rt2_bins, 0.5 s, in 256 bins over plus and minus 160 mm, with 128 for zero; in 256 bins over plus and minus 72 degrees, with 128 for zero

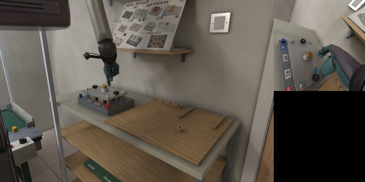R 435 281 152, 10 14 -98, 55 82 18, 44, tips 15 17 124, 24 76 125, 6 76 125, -10 40 66, -21 39 60. Base. Camera -9 -557 380, 58 76 -29, 80 -60 -1

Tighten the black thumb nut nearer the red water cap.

0 133 100 112 128 128 158 138 128 128 128 128 128 128 128 128 128 128 128 128 128 128 128 128 128 128
